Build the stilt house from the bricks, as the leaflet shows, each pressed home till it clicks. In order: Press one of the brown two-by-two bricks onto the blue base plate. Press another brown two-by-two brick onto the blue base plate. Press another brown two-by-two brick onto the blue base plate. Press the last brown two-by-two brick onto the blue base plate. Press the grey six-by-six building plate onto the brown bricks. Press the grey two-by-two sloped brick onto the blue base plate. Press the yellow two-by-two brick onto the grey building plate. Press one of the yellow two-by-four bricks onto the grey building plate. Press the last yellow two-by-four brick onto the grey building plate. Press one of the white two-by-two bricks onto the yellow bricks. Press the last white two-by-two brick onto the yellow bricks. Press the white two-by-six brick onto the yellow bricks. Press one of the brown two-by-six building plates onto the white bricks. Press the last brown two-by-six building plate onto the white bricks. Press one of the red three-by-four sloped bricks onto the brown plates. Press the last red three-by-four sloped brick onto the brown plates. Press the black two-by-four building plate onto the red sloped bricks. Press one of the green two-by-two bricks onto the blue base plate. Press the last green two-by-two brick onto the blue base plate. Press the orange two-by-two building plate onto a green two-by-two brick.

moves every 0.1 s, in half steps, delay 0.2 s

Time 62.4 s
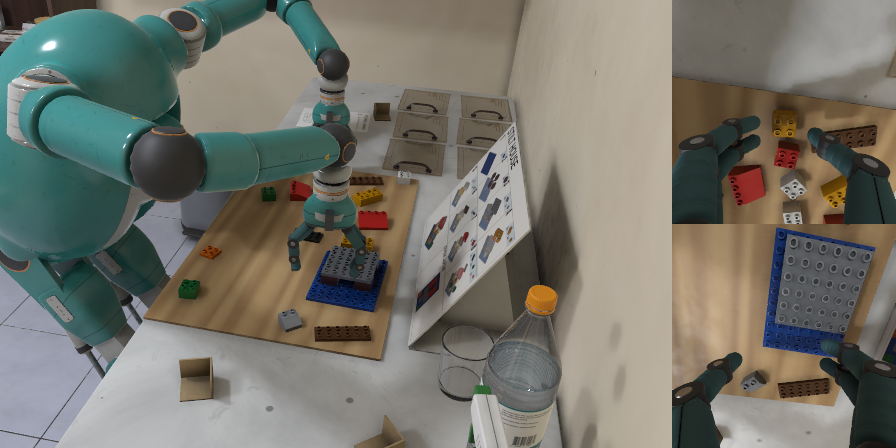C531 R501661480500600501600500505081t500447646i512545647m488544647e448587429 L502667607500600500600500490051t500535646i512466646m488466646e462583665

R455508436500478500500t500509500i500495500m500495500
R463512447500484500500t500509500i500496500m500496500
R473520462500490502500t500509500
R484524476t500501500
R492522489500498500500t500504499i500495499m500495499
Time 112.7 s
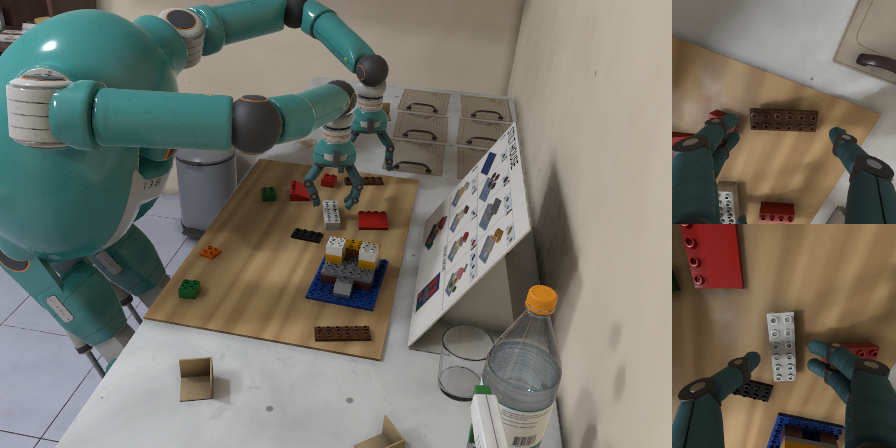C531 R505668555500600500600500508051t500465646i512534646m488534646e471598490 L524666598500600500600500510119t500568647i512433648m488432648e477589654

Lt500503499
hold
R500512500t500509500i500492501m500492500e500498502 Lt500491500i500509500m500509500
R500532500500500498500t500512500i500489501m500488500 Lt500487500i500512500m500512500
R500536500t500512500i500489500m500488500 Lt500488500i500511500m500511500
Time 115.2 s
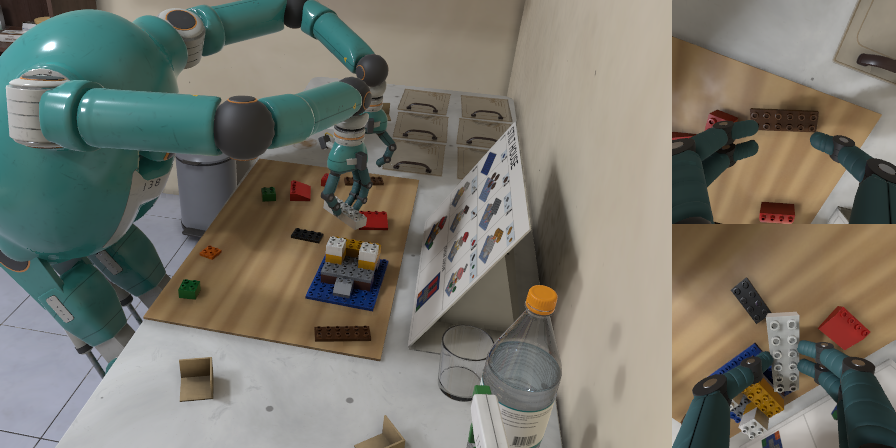C531 R513656528500600501563499578025t500480645i512522646m488522646e469590465 L524666599500600500600500510052t500535634i512466634m488466634e477589654

R519484430498452500500
R516500447498470500500
R508516472
R503520493
R500512500
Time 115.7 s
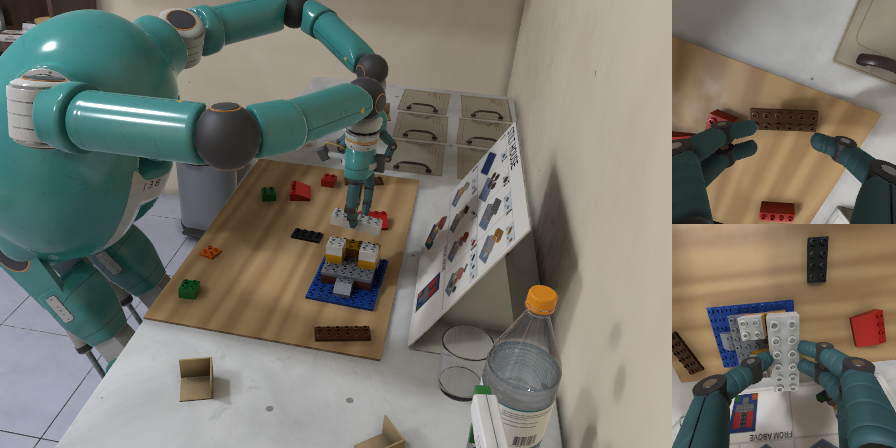C531 R517652511500600500524500597025t500480645i512522646m488522646e466590456 L524666598500600500600500510053t500536633i512465634m488465634e477589654

hold
hold
hold
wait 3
R498504498503498491500e493494483 L500512500
R497508496505498483500 L500522500
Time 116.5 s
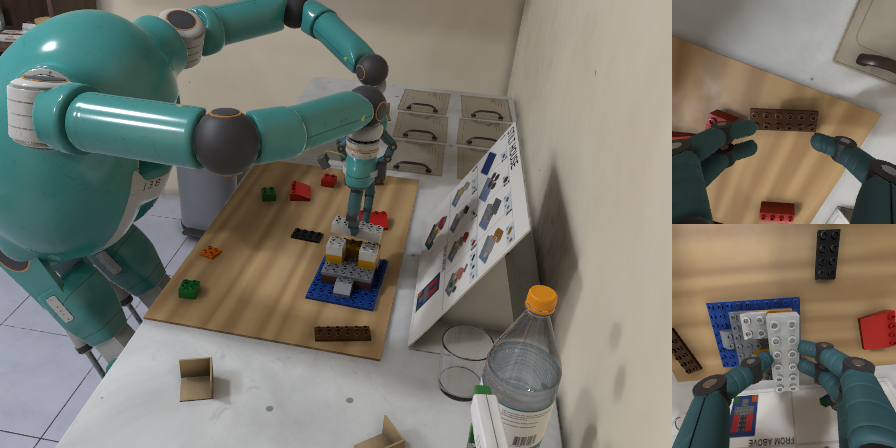C531 R517655511500600499524500597025t500480645i512522646m488522646e466591456 L524666598500600500600500510053t500536633i512465634m488465634e477589654

R495514497 L498524500
R496516499501500496500 L500518500
R498518498 L500512500
R499516496
R498512498
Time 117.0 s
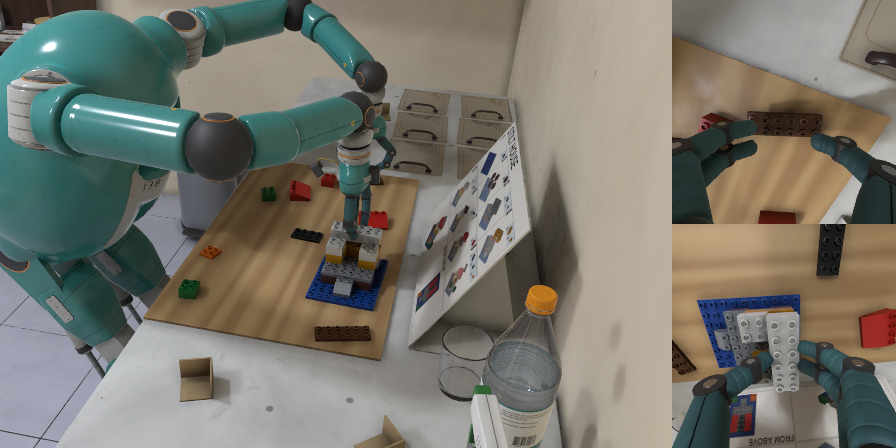C531 R516657510508600502523496597025t500480645i512522646m488522646e464591452 L524671599500600500600500510053t500536633i512465634m488465634e478591653

R498508500
R502504500
R506502499
R504504499
R498504500
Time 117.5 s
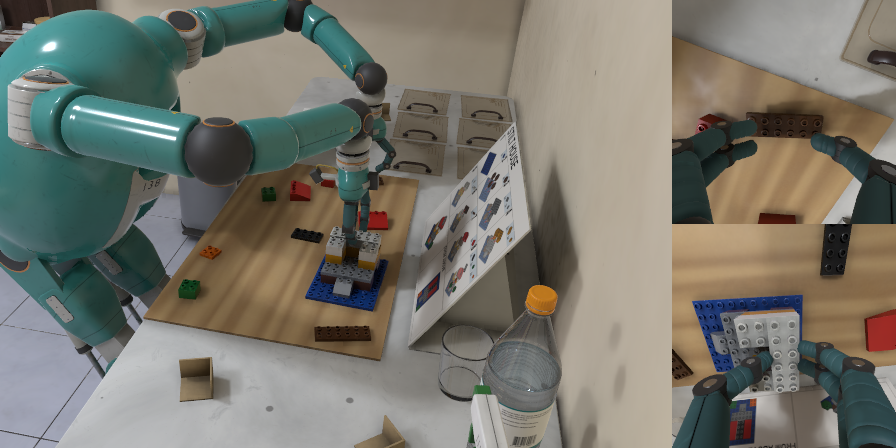C531 R516660510508600502523496597025t500480645i512522646m488522646e464592452 L524671598500600500600500510053t500536633i512465634m488465634e478591653

R496512501
R498522500
R498530500
R498538500
R498538500
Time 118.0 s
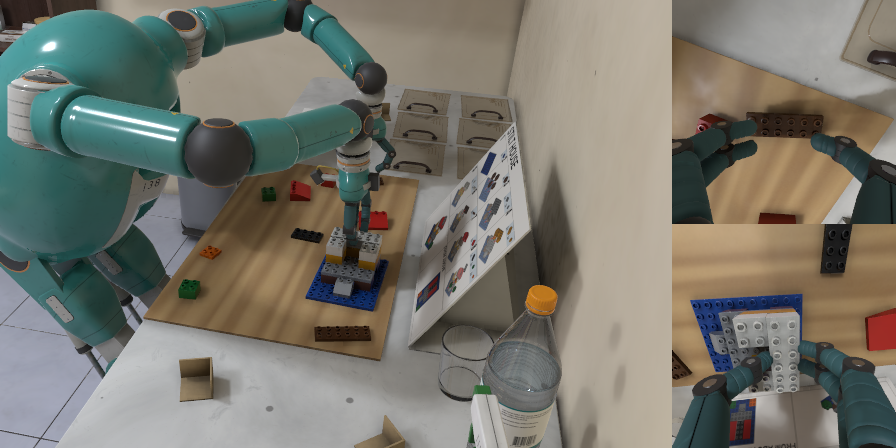C531 R517660510509600502523496597025t500480644i512522646m488522646e464593451 L524671598500600500600500510053t500536633i512465634m488465634e478591653

hold
hold
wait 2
L506500499
hold
hold
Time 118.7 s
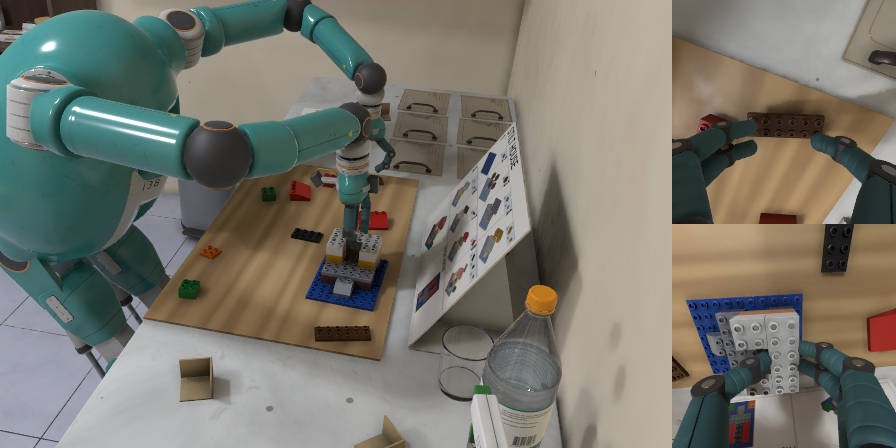C531 R517661510510600502523496597025t500479644i512521645m488521645e464594451 L524671598500600500600500510053t500536633i512465634m488465634e478592653

hold
L504516501
L504530499498498500500
L504530499
L504520499
hold
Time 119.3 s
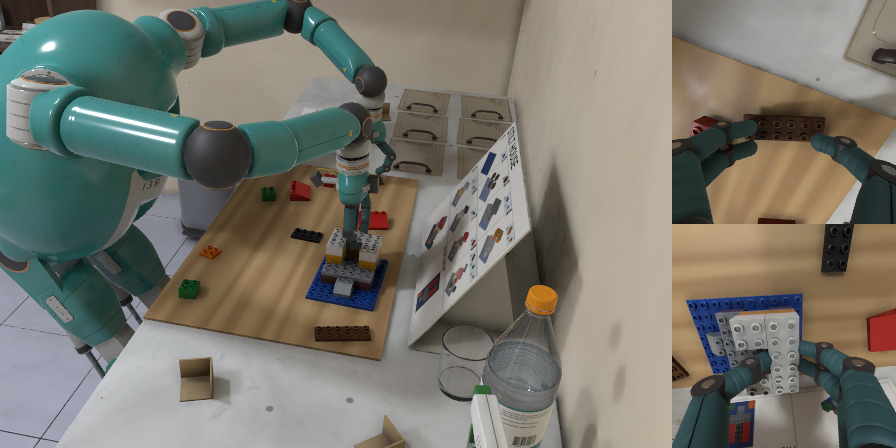C531 R517661510510600502523496597025t500479644i512521645m488521645e464594451 L524675598500600499599500510053t500536633i512465634m488465634e478594653

L502506500
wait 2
R498514498t500515495i500488497m500488497 L502510500t500495497i500505497m500505497
R498500498t500499500i500499500m500499500 L502512500
R500498500t500498500i500501500m500501500 L500512500i500500499m500505498
R500496500t500498500i500502500m500502500 Lt500502502i500501500m500501500
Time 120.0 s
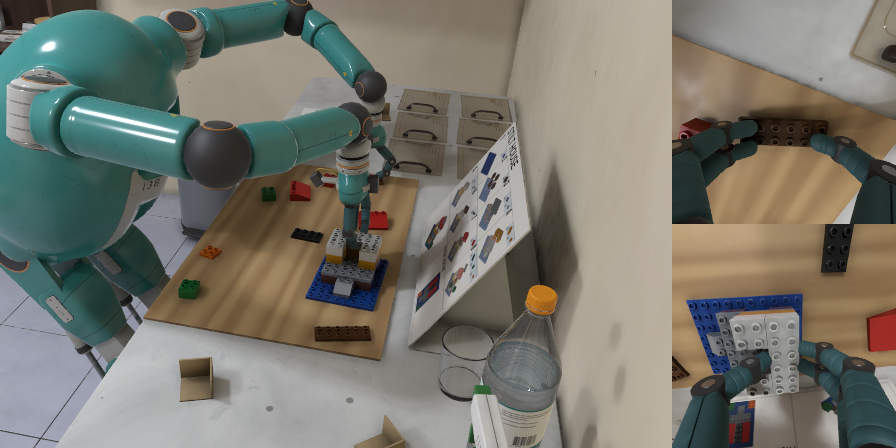C531 R517661510509600502523496597026t500479644i512522646m488522646e464594451 L524676598500600499599500511049t500533631i512467632m488467632e478594653

R500480500t500497500i500503500m500503500e498482498 Lt500499502i500503500m500503500
R501462494500502500500t500495500i500506500m500506500e495472495 Lt500496500i500505499m500505499
R499458468500518500500t500494500m500506500e486472476 L500506500t500495500i500506499m500506499
R494466438500536502500t500495501i500505501e479478461 L500504500
R491488418501554504500e474490452 L500500500t500494499i500507498m500507498
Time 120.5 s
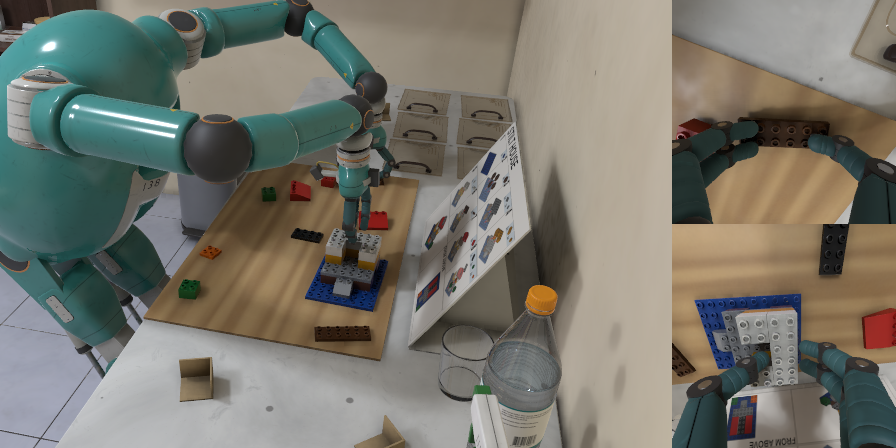C531 R516654507509600502528496596038t500472644i512528646m488528646e463589450 L524677598501600499599500511048t500533631i512467632m488467632e478594653

R492506414501564506500t500498501e470498450 L500494500t500494498
R492520412499568506500e470504454 L500478498
R492520412499568504500e471502458 L500462488500502500500
R489520411501568504500 L496456452500504500500
R490520413503568504500m500501500 L494456412500508500500
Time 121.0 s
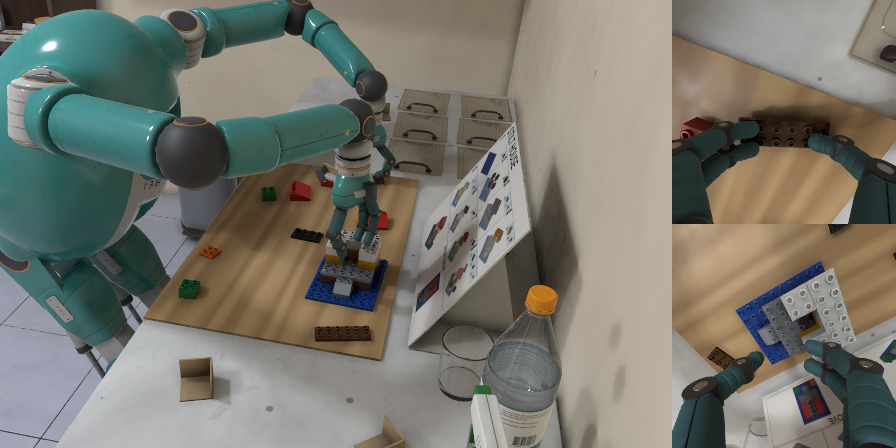C531 R514655487505600498571498570044t500469646i512530647m488530646e455588437 L524673598500600499599500511048t500533631i512468632m488468632e478592653

R492524414503566504500 L491464384500512502500e548502435
R493526420503562504500 L491470374500514500500e553500418
R493534432503548504500 L489474370500516500500
R496540448502532502500 L489472370500516500500
R495542472500516500500 L489474370500516500500
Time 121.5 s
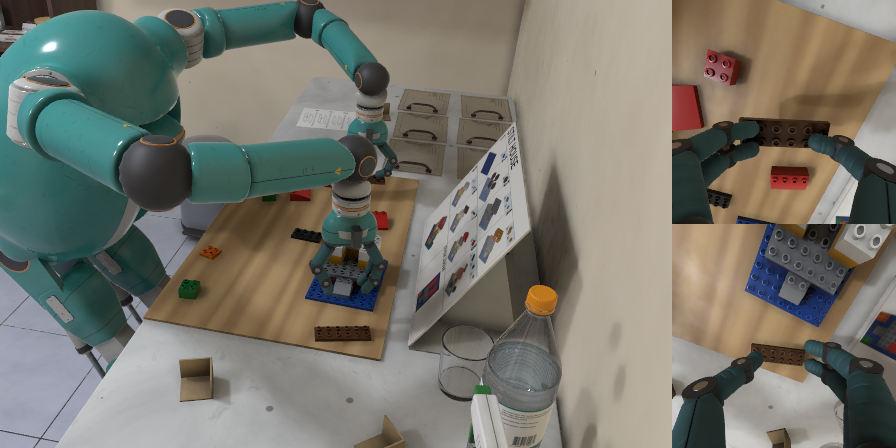C531 R512661464500600499599500517044t500469646i512530647m488530646e447591427 L522663571500600499600500501048t500533631i512468632m488468632e490592635

R498530490 L491472370500516500500
R500516500 L489472370500518500500
R500506500 L489472372500518500500
L490474374500516500500
L489478380500514500500
